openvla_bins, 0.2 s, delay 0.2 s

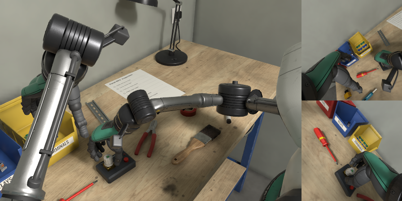R -123 163 754, 1 82 57, -94 -19 28, 44, tips 15 17 124, 21 76 125, 4 76 126, -12 77 122, -27 79 109. L -170 37 531, 1 82 57, 77 36 -53, 96, tips 15 12 123, 21 -106 124, 4 -106 125, -13 -107 122, -28 -104 102. Camera 626, -1 -82 -57

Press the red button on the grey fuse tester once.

130 113 117 128 128 128 119 128 128 128 128 128 128 128 128 128 128 128 128 128 128 128 128 128 128 128 128 128 255 128 128 128 128 128 128 128 128 128 128 128 128 128 128 128
